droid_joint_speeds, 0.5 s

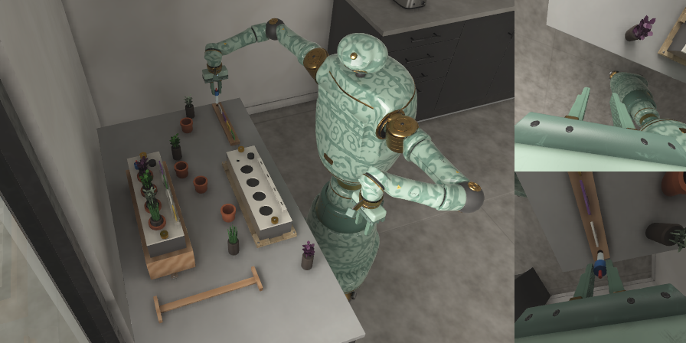R joints 63 94 -72 84 -113 89 -115, 341 -631 102, 0 -1 -100, 98 -18 0, 22. L joints 82 90 -62 126 144 -128 -100, 330 408 242, -1 1 -100, -5 -100 0, 38. Torso joints 351. Base. Camera 1076 1020 1438, -35 -60 -72, -87 50 0

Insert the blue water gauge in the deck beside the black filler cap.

[0.08, 0.02, 0.27, 0.37, -0.26, 0.46, 0.17, 1.00, 0.00, 0.00, 0.00, 0.00, 0.00, 0.00, 0.00, 0.66, 0.000, 0.000, 0.000, 0.000]
